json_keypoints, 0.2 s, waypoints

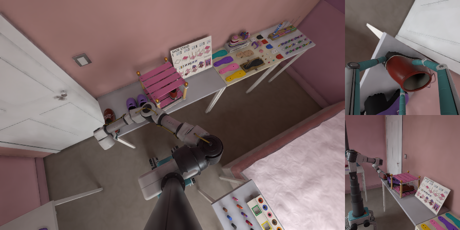R 532 287 60, 61 0 -79, 79 1 61, 79, tips 0 -60 199, 33 19 199, -34 19 199. Base. Camera 35 -24 1166, 32 -16 -93, -44 -90 0
{"arm": {"points": [458.5, 286.1, 155.4, 492.6, 286.2, 30.2, 570.7, 287.0, 90.2], "thumb": [0.0, -59.7, 198.8], "index": [33.2, 19.5, 198.9], "middle": [-33.6, 19.5, 199.1]}, "base": [0.0, 0.0, 0.000]}

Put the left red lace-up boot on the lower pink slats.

{"arm": {"points": [458.1, 286.6, 167.3, 498.9, 286.8, 47.0, 564.8, 287.5, 98.4], "thumb": [0.0, -27.2, 195.9], "index": [-5.7, -2.5, 184.7], "middle": [6.8, -3.8, 184.3]}, "base": [0.1, -0.1, 0.000]}
